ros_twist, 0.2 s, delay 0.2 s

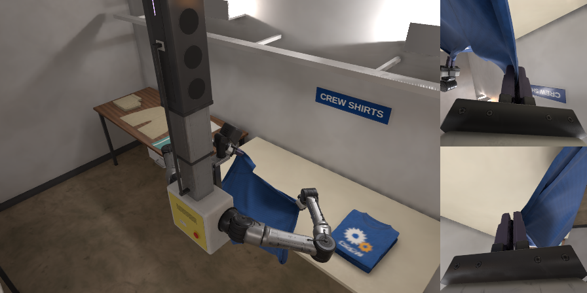R 531 -246 179, 25 35 -91, -94 29 -15, 5. L 581 283 284, 56 -61 -56, 82 50 29, 4. Base. Camera -676 -964 1529, 54 63 -55, 73 -68 -7

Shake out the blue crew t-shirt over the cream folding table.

right_twist: {linear: {x: 0.135, y: 0.002, z: -0.003}, angular: {x: -0.01, y: -0.16, z: -0.07}}
right_gripper: {position: 0.000}
left_twist: {linear: {x: 0.137, y: -0.001, z: -0.003}, angular: {x: 0.11, y: -0.14, z: 0.04}}
left_gripper: {position: 0.006}
cmd_vel: {linear: {x: 0.000, y: 0.000}, angular: {z: 0.00}}
